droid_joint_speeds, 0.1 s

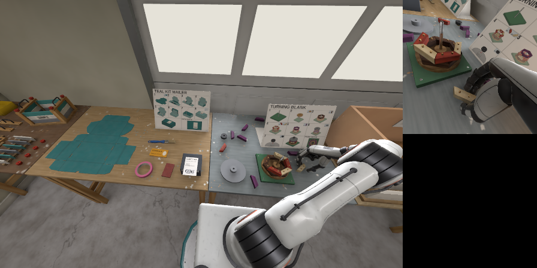R joints 57 60 62 5 95 -134, 474 -437 30, -20 17 -97, 76 65 -4, 33, tips 21 39 176, 34 93 177, 9 93 177, -14 57 94, -30 55 85. Torso joints 576. Base. Camera 19 160 799, 65 6 -76, 9 -100 0

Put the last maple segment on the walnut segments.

[-0.01, 0.02, -0.02, 0.00, 0.00, 0.01, 0.76, 0.000, 0.000, 0.000, 0.000, 0.000, 0.000, 0.000, 0.000, 0.000, 0.000, 0.000, 0.000, 0.000, 0.000, 0.000, 0.000, 0.000, 0.000, 0.00]
